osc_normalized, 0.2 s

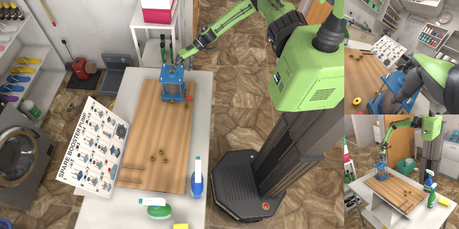R 424 -401 233, 34 24 -91, 87 29 40, 57, tips 15 -2 125, 15 94 126, 6 44 74, -10 41 66. Base. Camera 480 484 1169, 1 -54 -84, -100 7 -7

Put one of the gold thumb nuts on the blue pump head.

[-0.029, 0.036, 0.045, -0.051, -0.003, 0.180, 0.12, 0.000, 0.019, -0.001, 0.001, -0.032, 0.000, 0.000, 0.000, 0.000, 0.000, 0.000, 0.000, 0.000, 0.000, 0.000]
